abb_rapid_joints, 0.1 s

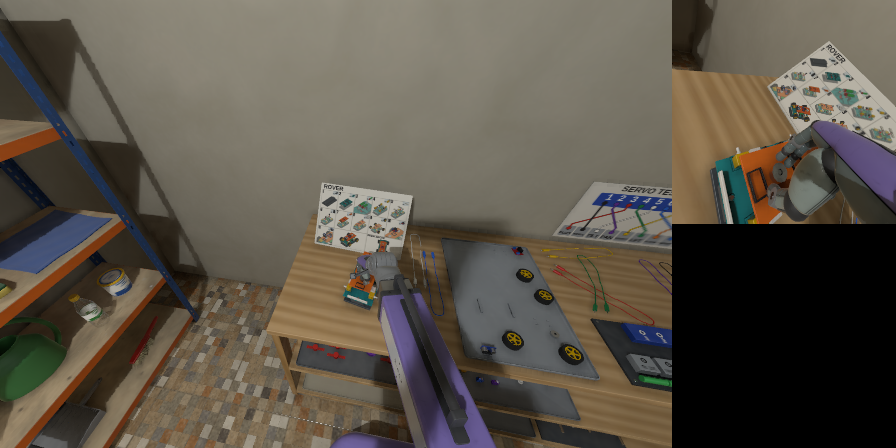R joints -15 82 24 5 -46 -10, 629 180 915, -1 -2 -100, 93 38 -1, 31, tips 15 25 122, 24 70 123, 6 71 123, -9 30 74, -18 31 66. Torso joints 691. Base. Camera 39 186 1680, 75 13 -65, 17 -99 0
MoveAbsJ [-14.8,81.7,23.9,5.1,-45.6,-9.9], vmax, fine, tool0;
g_MoveTo 31.0;
Set_thumb [14.9,24.6,121.6];
Set_index [23.9,70.4,122.7];
Set_middle [6.3,70.7,123.0];
Set_ring [-8.6,30.0,74.4];
Set_little [-17.7,31.1,65.5];
Set_torso [690.9];
Set_base [0.0,0.0,0.0];

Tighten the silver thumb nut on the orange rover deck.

MoveAbsJ [-9.2,82.2,52.8,28.1,-56.1,-51.3], vmax, fine, tool0;
g_MoveTo 31.3;
Set_thumb [15.1,24.9,121.6];
Set_index [23.9,70.3,122.7];
Set_middle [6.4,70.8,123.0];
Set_ring [-8.4,30.8,76.7];
Set_little [-17.6,31.9,67.1];
Set_base [-0.2,0.2,0.0];
